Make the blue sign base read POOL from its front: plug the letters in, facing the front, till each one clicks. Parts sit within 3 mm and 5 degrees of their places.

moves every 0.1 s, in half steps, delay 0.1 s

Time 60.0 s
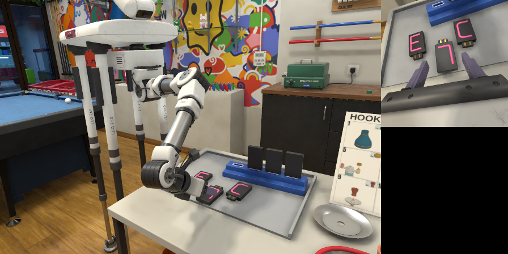C517 R504604417550557564579500438072e499525454

hold
R502512502
R504524504
R504536504502500500500
R504542504
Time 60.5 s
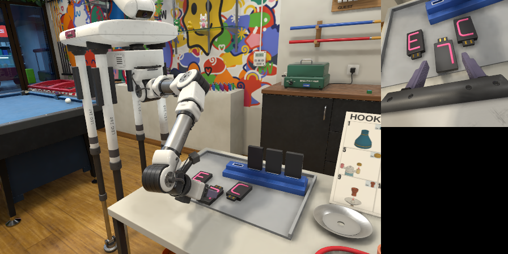C517 R505608418551557564579500438072e499527454

R502536502
R500522500
hold
hold
R500500500500500500470
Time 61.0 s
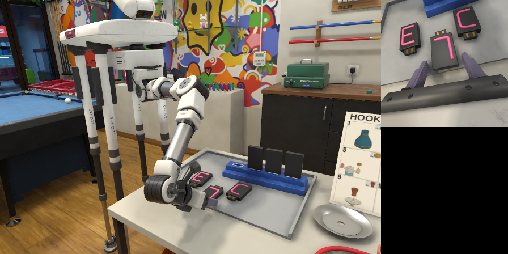C517 R505614418551557565579500438072e499532453

hold
hold
hold
hold
hold
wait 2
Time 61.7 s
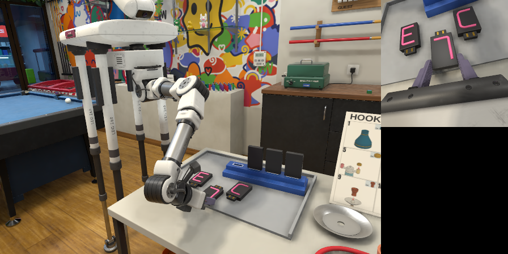C517 R505614418550557565579500438053e499532453

R500498500
R500486500
R500472500
R500460500
R500456500
R500470500
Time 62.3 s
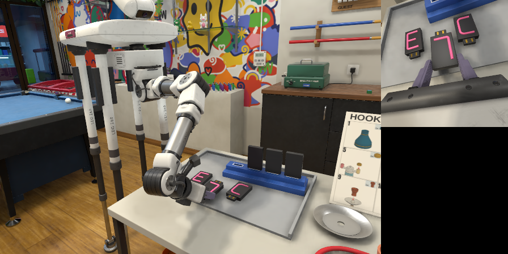C517 R505607418550557565579500438053e500527454

hold
hold
hold
R500500500496500504500
R502500500489500509500
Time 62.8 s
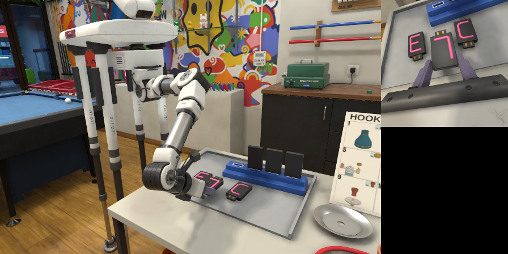C517 R505605418550557565579501438053e500526454

R504498502481498514500
R505496507474498520500
R511488513470498523500
R515482517468496525500
R520478522468496523500
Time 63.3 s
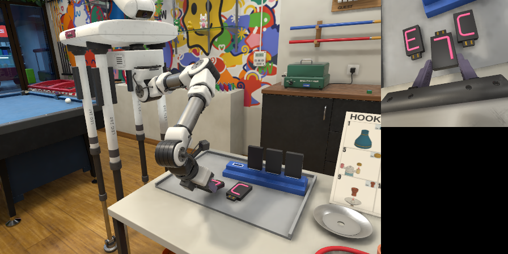C517 R507604420538577551579501439053e509519464

R524474526468498523500
R527470531468498523500
R531466535468496523500
R535464539468496523500e551486625
R536464543468498523500e554512639
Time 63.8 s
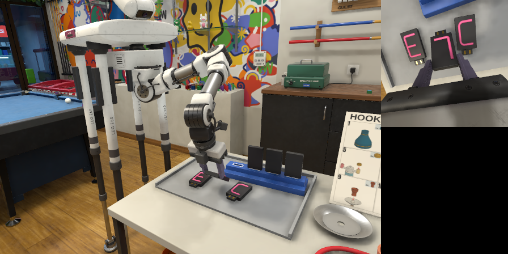C517 R514596427518595526581500442053e524507490

R538464546468498523500e543520642
R542464548468496523500
R542464550468496523500
R542468552468498521500
R542472552468498521500
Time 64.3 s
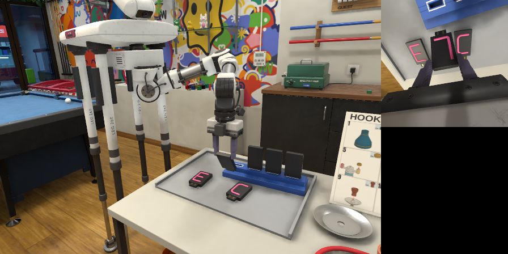C517 R525585441495600493583500444053e534512535

R540474552466496521500e489540625
R539480554466496521500e481546619
R539484554466498521500e476558608
R538492552468498521500
R534498547470498519500
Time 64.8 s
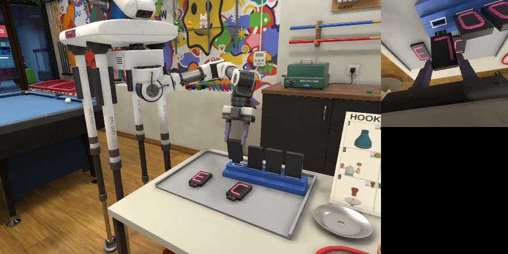C517 R535580453478591465584499446053e531522560

R525502536476498516500
R514502523483498511500
R505502510
hold
hold
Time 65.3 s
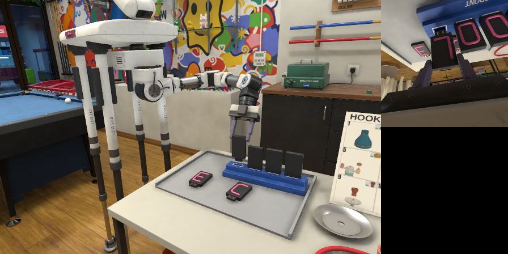C517 R540580460470582451585500447053e526535574

R498508498
R497514494500500502500
R499518494
R500520498
R500522500
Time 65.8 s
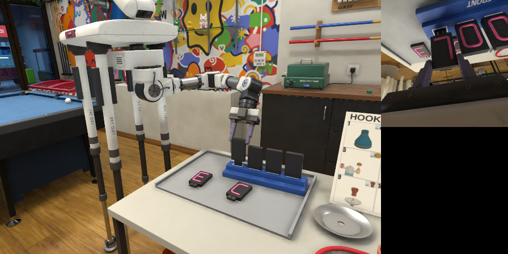C517 R539584459469582451585501447053e527537573

R500524500
R500524500
R500522500
R500522500
R502530500
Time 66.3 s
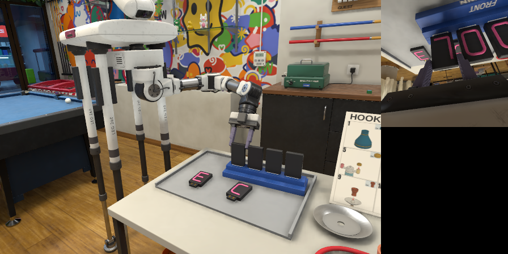C517 R539588459469581451585500447053e527539573

hold
hold
R502512498
R500498498
R500494500
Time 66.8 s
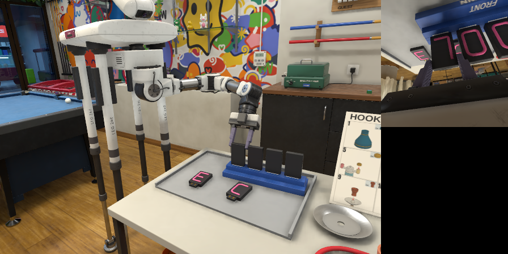C517 R539588459469581451585501447053e526539573

hold
R502494500
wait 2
R502496500
R500500500502500500510
R500500500502500500503
hold
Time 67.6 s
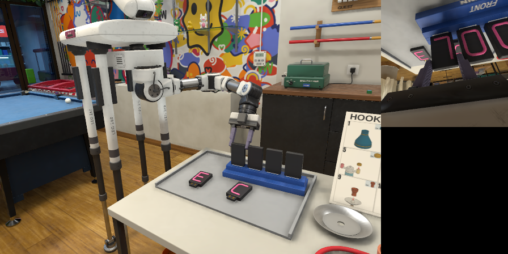C517 R539588459469581451585501447060e527539573

hold
hold
hold
hold
hold
